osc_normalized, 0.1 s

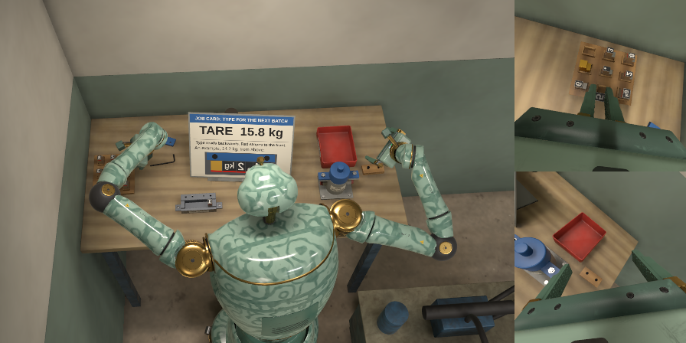R 352 -471 196, 71 9 -70, 51 -75 43, 110. L 568 379 96, 12 54 -83, 98 -21 1, 16. Base. Camera -527 264 1841, 47 -16 -87, -28 -96 2

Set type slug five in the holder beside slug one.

[0.000, 0.000, 0.000, 0.000, 0.000, 0.000, -1.00, -0.090, -0.109, 0.006, 0.000, 0.000, 0.000, 0.85, 0.000, 0.000, 0.000]
